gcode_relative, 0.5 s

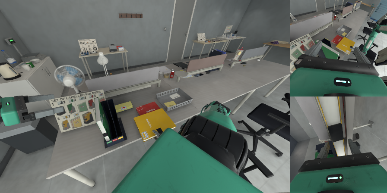R 338 -417 42, 97 -12 -19, -19 7 -98, 64. L 576 -22 520, 4 -93 -36, -100 -5 2, 110. Base. Camera 112 -63 791, 52 -56 -64, -73 -68 0

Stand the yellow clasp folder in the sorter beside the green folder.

T1 G91 G1 X17.0 Y-2.5 Z-0.5 A0.4 B-0.5 C-1.2 S63.8
